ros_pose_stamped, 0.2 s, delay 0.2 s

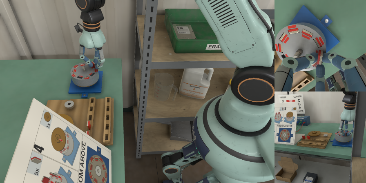R 441 -283 77, 6 6 -100, -97 -22 -7, 11, tips 0 -11 147, 8 6 147, -17 10 147. Base. Camera 336 367 584, -8 -69 -72, -100 8 4
pose: {position: {x: 0.4410, y: -0.2834, z: 0.0769}, orientation: {x: -0.781, y: 0.623, z: -0.007, w: 0.041}}
gripper: {position: 0.0114}
thumb: {thumb_x: 0.0000, thumb_y: -0.0114, thumb_z: 0.1471}
index: {index_x: 0.0081, index_y: 0.0057, index_z: 0.1465}
middle: {middle_x: -0.0171, middle_y: 0.0100, middle_z: 0.1467}
base: {forward: 0.0000, left: 0.0000, turn_left: 0.000}

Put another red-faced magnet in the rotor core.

gripper: {position: 0.0111}
thumb: {thumb_x: 0.0000, thumb_y: -0.0116, thumb_z: 0.1472}
index: {index_x: 0.0081, index_y: 0.0047, index_z: 0.1465}
middle: {middle_x: -0.0174, middle_y: 0.0105, middle_z: 0.1466}
base: {forward: -0.0002, left: -0.0001, turn_left: 0.000}
